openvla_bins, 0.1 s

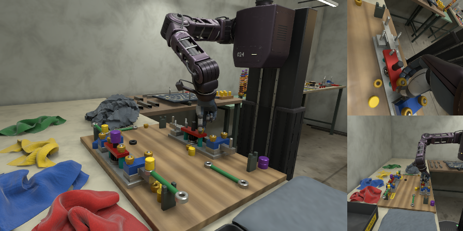R 93 43 738, -9 99 5, 28 -2 96, 18, tips 12 23 105, 20 53 106, 6 53 106, -8 33 55, -18 33 50. Base. Camera 319, 3 -97 -25

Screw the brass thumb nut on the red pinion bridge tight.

128 128 128 127 165 138 9 128 131 128 128 128 128 128 129 127 128 128 128 128 128 128 128 128 128
